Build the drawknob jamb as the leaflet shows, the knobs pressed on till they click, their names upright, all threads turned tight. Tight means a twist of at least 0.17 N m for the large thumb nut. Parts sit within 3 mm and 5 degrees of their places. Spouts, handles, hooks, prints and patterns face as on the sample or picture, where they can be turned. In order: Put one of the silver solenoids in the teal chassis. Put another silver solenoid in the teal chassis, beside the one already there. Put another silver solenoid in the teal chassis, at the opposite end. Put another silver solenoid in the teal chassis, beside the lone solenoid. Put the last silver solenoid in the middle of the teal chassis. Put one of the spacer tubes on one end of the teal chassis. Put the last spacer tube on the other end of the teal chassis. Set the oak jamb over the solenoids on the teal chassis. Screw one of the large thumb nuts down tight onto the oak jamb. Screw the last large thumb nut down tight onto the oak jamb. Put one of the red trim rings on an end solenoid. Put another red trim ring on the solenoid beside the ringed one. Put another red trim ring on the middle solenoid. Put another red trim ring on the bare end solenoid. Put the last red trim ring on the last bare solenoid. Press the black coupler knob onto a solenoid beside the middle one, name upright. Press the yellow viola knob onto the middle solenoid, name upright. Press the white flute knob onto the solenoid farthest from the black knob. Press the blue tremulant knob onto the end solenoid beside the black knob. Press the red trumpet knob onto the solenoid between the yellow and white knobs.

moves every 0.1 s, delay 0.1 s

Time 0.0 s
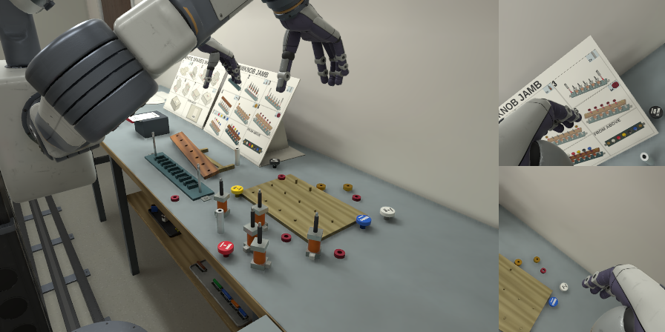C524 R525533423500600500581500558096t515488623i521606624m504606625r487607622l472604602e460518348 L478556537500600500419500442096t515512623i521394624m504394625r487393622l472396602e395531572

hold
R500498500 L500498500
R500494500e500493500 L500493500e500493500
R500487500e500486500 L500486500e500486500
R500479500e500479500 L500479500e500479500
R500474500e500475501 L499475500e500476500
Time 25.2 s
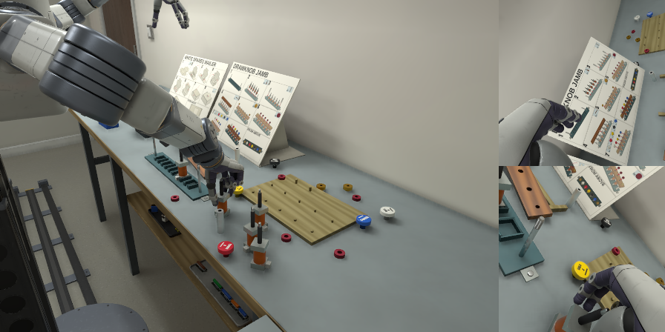C524 R481611455500600500547500588042t515518624i524575625m506575625r490541566l478539559e452519366 L425518611500600500403500524096t515512623i521394624m504394625r487393622l472396602e332509612

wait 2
R501500500500499500500t500507500i500493500m500493500
Rt500502500i500499500m500499500
Rt500507499i500497500m500497499r500500499l501500499
R500500500500501500500t500504500i500495500m500495500r500500501l501500500
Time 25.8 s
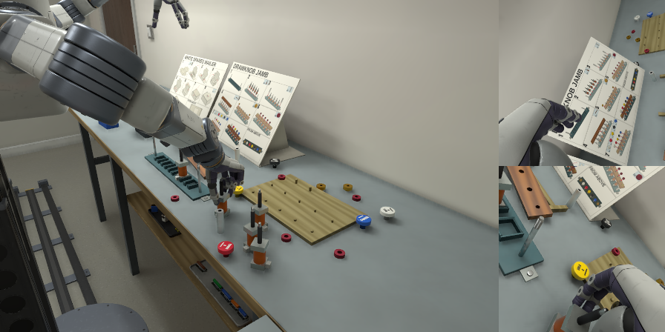C524 R481611455500600500546500589035t515522624i524572625m506572625r490541566l478539559e452519366 L425518611500600500403500524096t515512623i521394624m504394625r487393622l472396602e332509612

Ri500495500m500495500
R500499501500500500500i500495500
R501500501500499500500i500499500m500499500
R501500500t500507498i499497499m500497499r500500499l500500499
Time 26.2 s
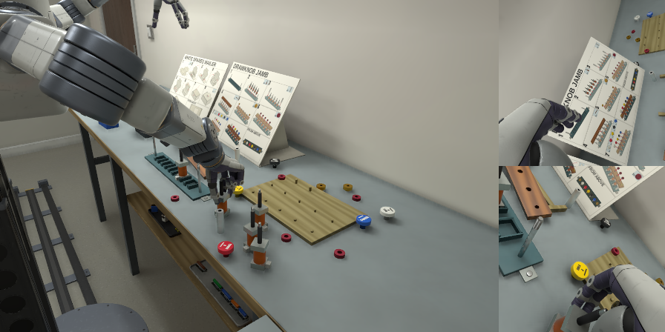C524 R481611455500600500546500589028t515525624i524568626m506568625r490540566l479539559e452519366 L425518611500600500403500524096t515512623i521394624m504394625r487393622l472396602e332509612

Rt501513497i499495499m500495498r500500497l500500497
Rt501515496i499493498m500493497
Rr500500497
R499496500t501514496i499492498m499492498r499500497l501500498
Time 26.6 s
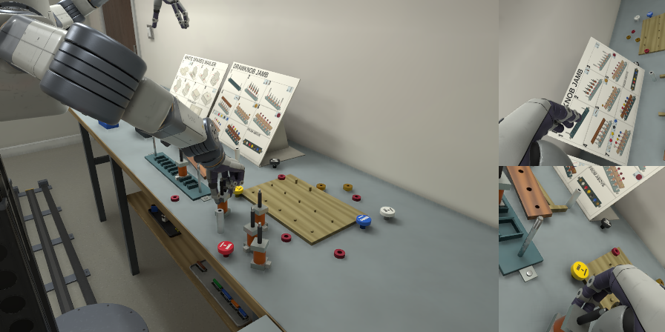C524 R481611455500600500546500589025t515527624i524567625m507567625r491540564l479540557e452519366 L425518611500600500403500524096t515512623i521394624m504394625r487393622l472396602e332509612

R499489501l501501498
R499478501r500500497l500501498
R499467502
R495457507500502500500r500501497l500500498
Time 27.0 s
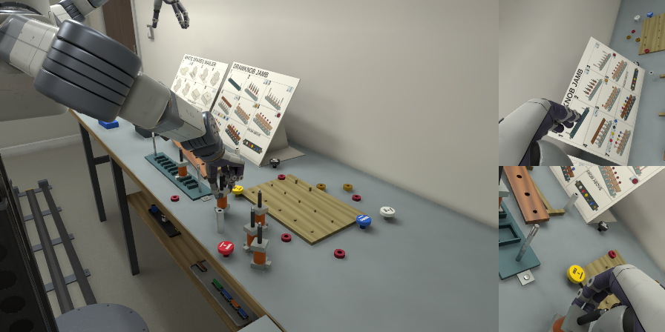C524 R481606455500600500546500589025t515527624i523567625m506567625r490540560l479540554e451518365 L425518611500600500403500524096t515512623i521394624m504394625r487393622l472396602e332509612

R489451516500507500500
R481453526500511500500
R476460535500513500500r500501498l500501498
R471470541500514500500
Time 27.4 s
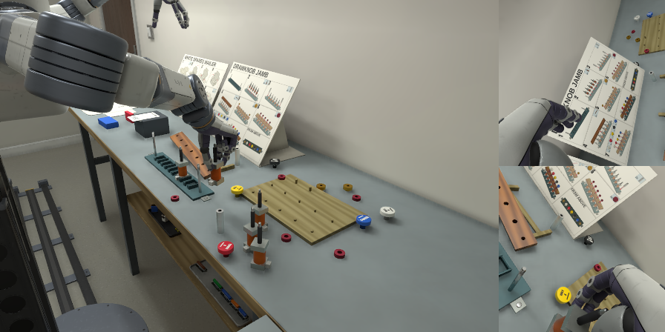C524 R476589462501600500555500584025t515527624i523567625m506567625r490541558l479540553e449515363 L425518611500600500403500524096t515512623i521394624m504394625r487393622l472396602e332509612

R468477546500514500500
R467486548500515500500r499501499l500501499e545499559
R466496549500515501500e545503571
R470511544500515500500e538514575
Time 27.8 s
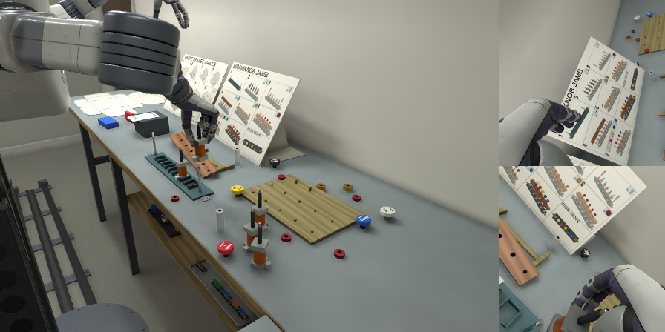C524 R465581480501600500570500572025t515527624i523567625m506567625r490542556l478542551e463515379 L425518611500600500403500524096t515512623i521394624m504394625r487393622l472396602e332509612

R475530535500514500500e526528568
R484543522500511500500e513535549
R492547510e504531527
R498541501500503500500e499525510
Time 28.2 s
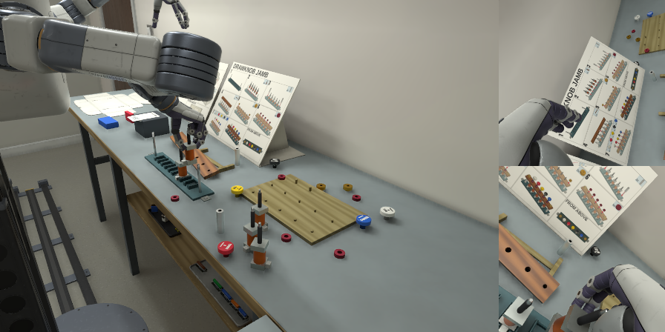C524 R456593492500600499581500559025t515527624i523567625m506567625r489543556l478542551e474523404 L425518611500600500403500524096t515512623i521394624m504394625r487393622l472396602e332509612

R500533498e498518503
R500520499
R500509500
R500501501
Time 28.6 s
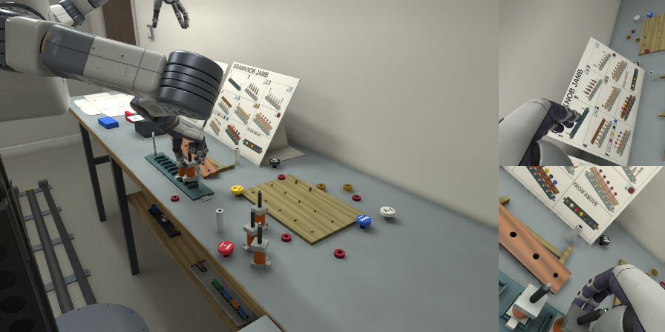C524 R456604492500600499581500558025t515527624i523567625m506567625r489543556l478542551e474531407 L425518611500600500403500524096t515512623i521394624m504394625r487393622l472396602e332510612

hold
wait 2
R499501500500498499500
R499503500
R499505500500498499500t500514496m500493497
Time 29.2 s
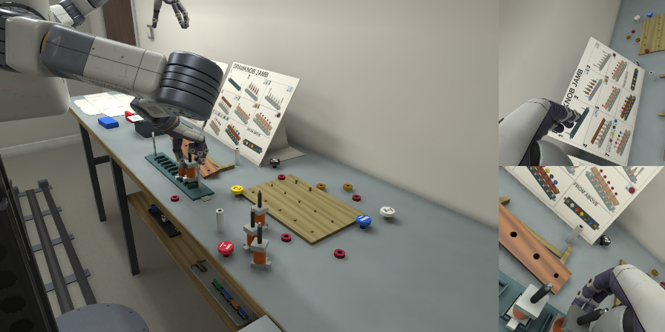C524 R456605492501600500581500559025t515527624i523567625m506567625r489543556l478542551e474532407 L425518611500600500403500524096t515512623i521394624m504394625r487393622l472396602e332510612

R500505500
R500505500
R500505500
R500504500
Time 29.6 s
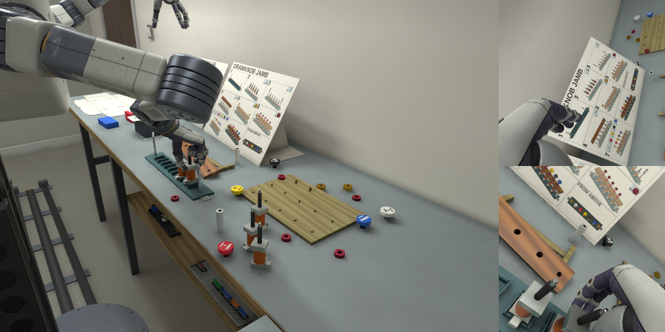C524 R456607492502600500580499560025t515527624i523567625m506567625r489543556l478542551e473533407 L425518611500600500403500524096t515512623i521394624m504394625r487393622l472396602e332510612

R500504500
R500504500
R499505500
hold
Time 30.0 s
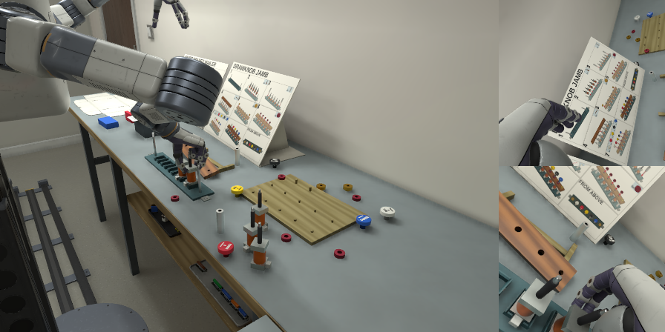C524 R456609492502600500580499560025t515527624i523567625m506567625r489543556l478542551e473534408 L425518611500600500403500524096t515512623i521394624m504394625r487393622l472396602e332510612

hold
hold
R500501500t500507499i500496499m500496499
R500501500500499500500t500499500i500499500m500499500
Rt500498500i500502500m500502500
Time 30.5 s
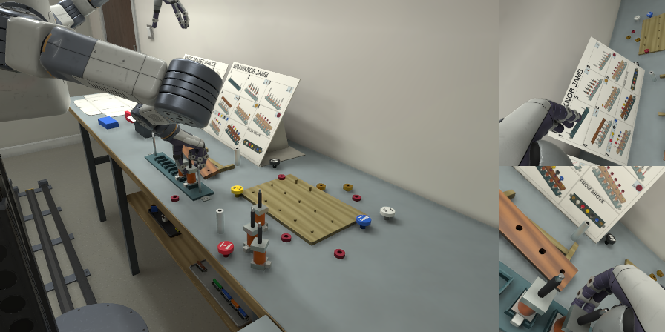C524 R456609492502600500580499560025t514527624i523567625m506567625r489543556l478542551e473535408 L425518611500600500403500524096t515512623i521394624m504394625r487393622l472396602e332510612

Rt500496500i500505500m500504500
Rt500494500i500508500m500508500r500499502l500499501
Rr500499504l501497503
Rt501496500m500504500l500498504
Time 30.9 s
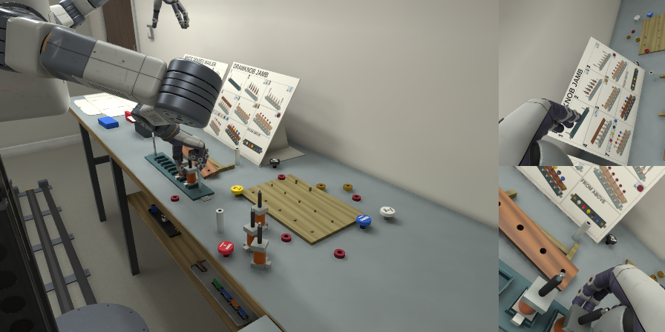C524 R456610492502600500580499561034t514523624i524571625m506571625r490542556l478542551e473535408 L425518611500600500403500524096t515512623i521394624m504394625r487393622l472396602e332510612

Ri500501500r500499506l501498506
R500493500
R500483500r500499505l501500504e503488498
R503470496r500500502l501500502e503479491
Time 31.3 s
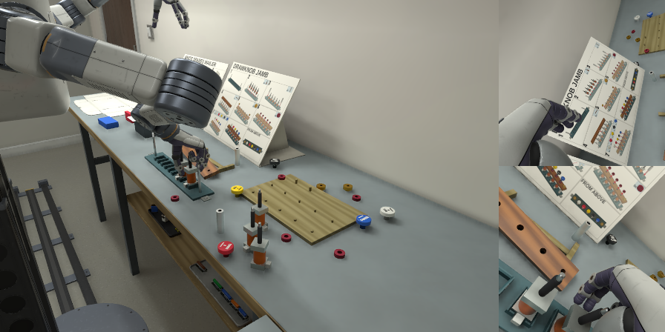C524 R456609492502600500580499561041t515519624i524575625m506575625r490541563l478539557e473535407 L425518611500600500403500524096t515512623i521394624m504394625r487393622l472396602e332510612

R507462490r500500502e501473482
R514465477l500500501e494473464
R522475464500499500500e485473446
R528487454
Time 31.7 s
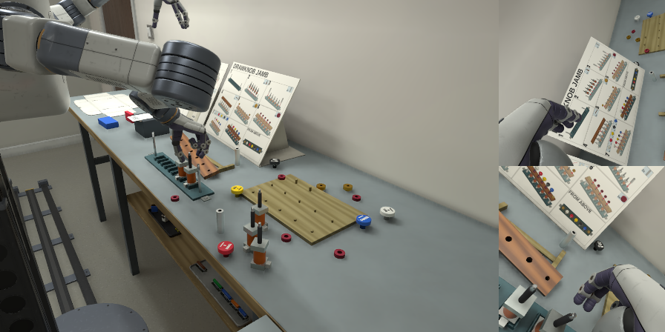C524 R459595487502600500579499561041t515519624i524575625m506575625r490540566l479539559e471523395 L425518611500600500403500524096t515512623i521394624m504394625r487393622l472396602e332509612

R531493451500499501500
R532495450500499501500
R532496450
R532495451500498500500
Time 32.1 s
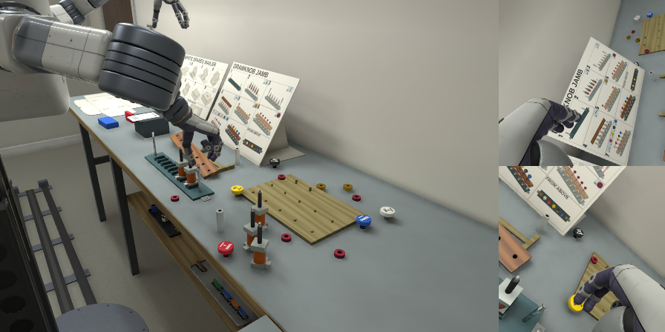C524 R469593470501600500579499562041t515519624i524575625m506575625r490541566l478539560e461519376 L425518611500600500403500524096t515512623i521394624m504394625r487393622l472396602e332510612

R532495450
R532495451
R532496450500499500500
R532496450
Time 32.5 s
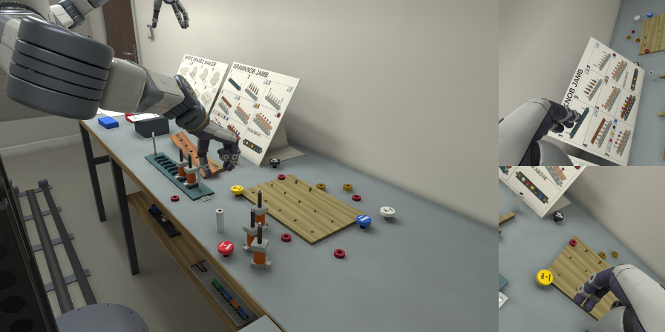C524 R481591451501600500578499563041t515519624i524575625m506575625r490541566l478539560e443516359 L425518611500600500403500524096t515512623i521394624m504394625r487393622l472396602e332510612

R531497451500499501500
R530499452500499501500
R529501454500498500500
R525506461
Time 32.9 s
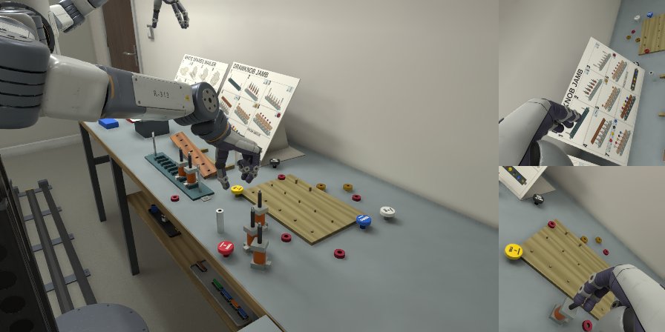C524 R493590432500600500577500564041t515519624i524575625m506575625r490541566l478539560e431516351 L425518611500600500403500524096t515512623i521394624m504394625r487393622l472396602e332510612

R518512473
R510512485
R503508494
hold
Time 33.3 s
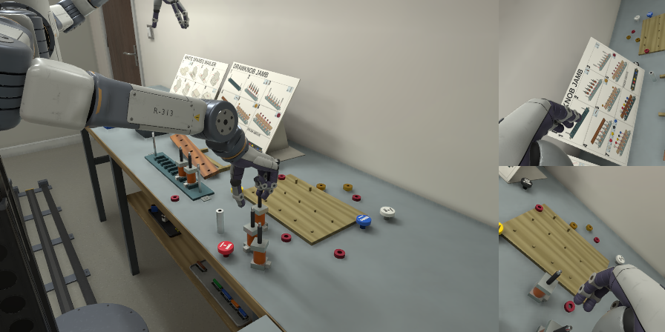C524 R500593420500600500576500565041t515519624i524575625m506575625r490541566l478539560e428516349 L425518611500600500403500524096t515512623i521394624m504394625r487393622l472396602e332510612

hold
hold
R500507500
R501515501
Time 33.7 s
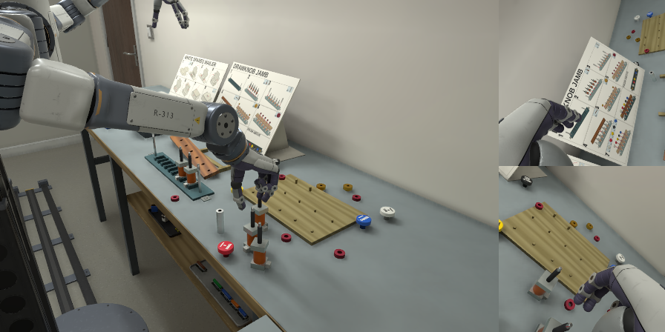C524 R500594420500600500576500565041t515519624i524575625m506575625r490541566l478539560e428516349 L425518611500600500403500524096t515512623i521394624m504394625r487393622l472396602e332510612

R501524501
R501528501
R500530500
R499529499
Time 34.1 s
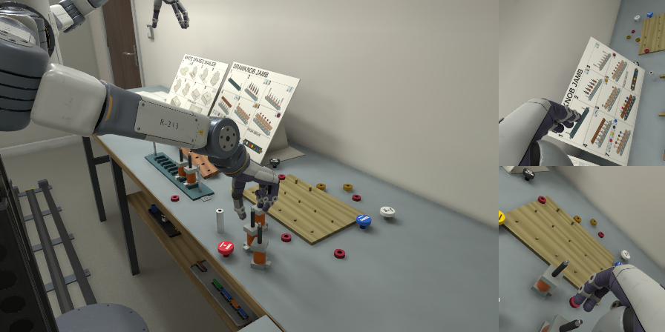C524 R501601420500600500576500565041t515519624i524575625m506575625r490541566l478539560e431516351 L425518611500600500403500524096t515512623i521394624m504394625r487393622l472396602e332510612

R499522500
R500516500
R500508501
hold
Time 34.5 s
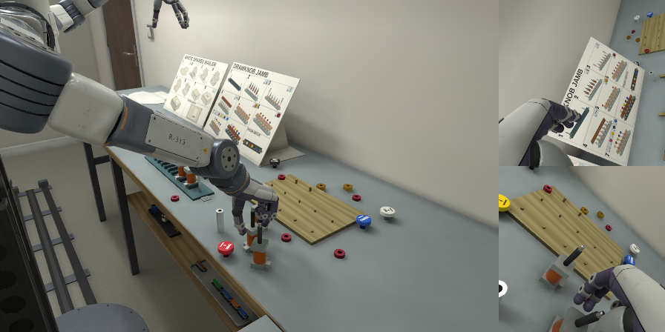C524 R501610420500600500576500565041t515519624i524575625m506575625r490541566l478539560e435517353 L425518611500600500403500524096t515512623i521394624m504394625r487393622l472396602e332510612

R500500500
hold
hold
R500500499500499501500t500511500i500488500m500488500
hold
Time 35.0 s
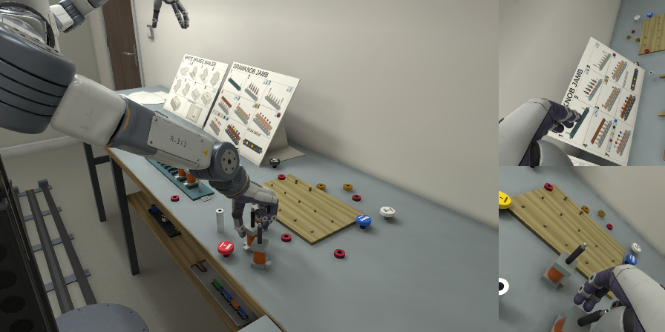C524 R500611420500600500576500565041t515519624i524575625m506575625r490541566l478539560e436517354 L425518611500600500403500524096t515512623i521394624m504394625r487393622l472396602e332510612

R501500499500500500500t500502500i500498500m500499500
Rt500504499i500500499m500500499r500500499l501500499
Rt501511497i499497498m500497497r500500497l501500497
R500500500500499500500t501516496i499492498m500492497
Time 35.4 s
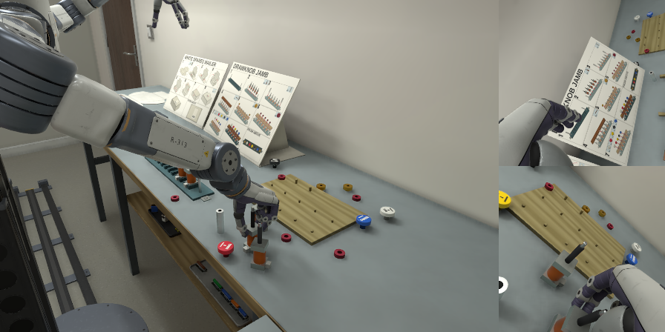C524 R501611420500600500576500566030t515524624i524569625m506569625r490541566l478539559e436517354 L425518611500600500403500524096t515512623i521394624m504394625r487393622l472396602e332510612

Rr500500497
Rr500500497l501501497
hold
Rr500500497
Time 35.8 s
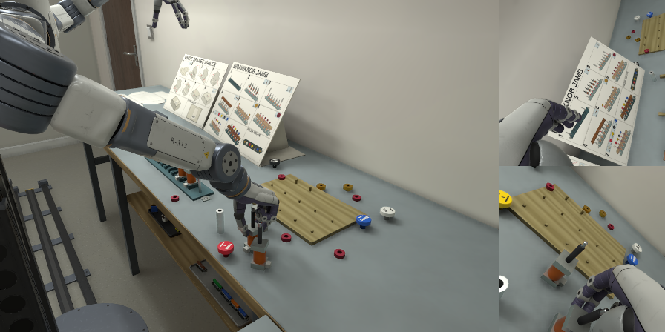C524 R501611419500600500575500566025t515527624i524567625m507567624r490540562l479540555e436517354 L425518611500600500403500524096t515512623i521394624m504394625r487393622l472396602e332510612

Rr500501497l500500498
R500496500
R500490500r500501497l500500498
R499479501
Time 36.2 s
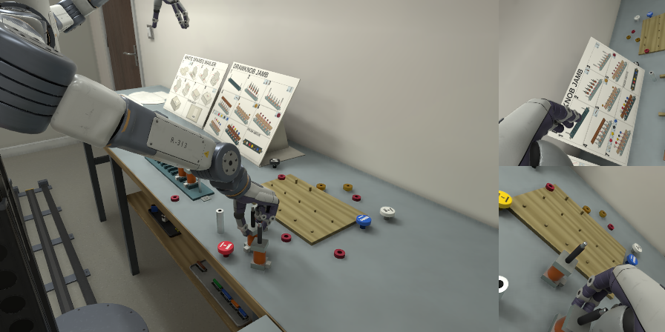C524 R501611419500600500575500566025t515527624i524567625m507567624r490541558l479540553e436517354 L425518611500600500403500524096t515512623i521394624m504394625r487393622l472396602e332510612

R498467502
R494459509r500501499l500501499
R487455519
R479459531500501500500
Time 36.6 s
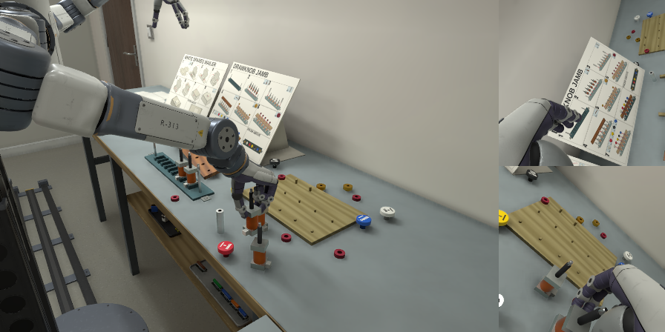C524 R498596423500600500575500566025t515527624i524567625m507567624r490542557l478541551e430516350 L425518611500600500403500524096t515512623i521394624m504394625r487393622l472396602e332510612

R474465539
R471474545
R469481547500501501500
R468487548
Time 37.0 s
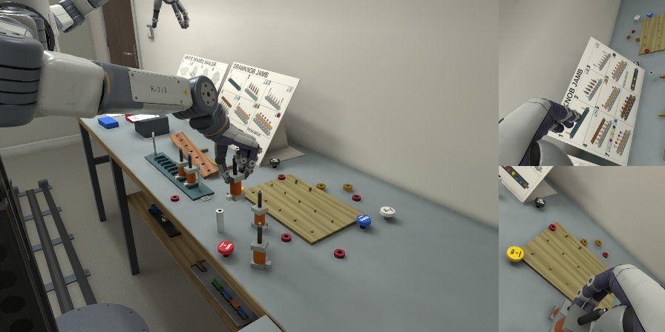C524 R488585439500600500576500565025t515527624i524567625m507567624r490542557l478541551e433515352 L425518611500600500403500524096t515512623i521394624m504394625r487393622l472396602e332510612

R467490549500501500500
R467491549500501500500
R467491549e543499533
R467491549500501501500
